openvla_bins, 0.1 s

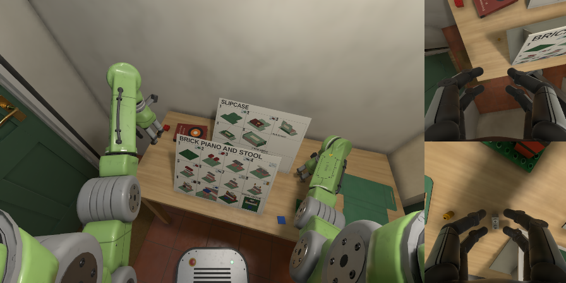R 451 167 877, 0 57 82, -99 12 -9, 29, tips 19 -22 146, 18 22 146, -18 22 146, -18 -22 146. L -237 -23 696, 0 57 82, 87 40 -28, 41, tips 19 28 146, 18 -29 147, -18 -28 146, -18 28 146. Base. Head 0 55. Camera 863, 0 -57 -82

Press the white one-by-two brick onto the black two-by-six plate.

128 131 132 128 128 128 59 128 128 128 128 128 128 128 128 128 128 128 128 128 128 128 128 128 128 83 128 128 128 128 128 128 128 128 128 128 128 128 128 128 128 128 128
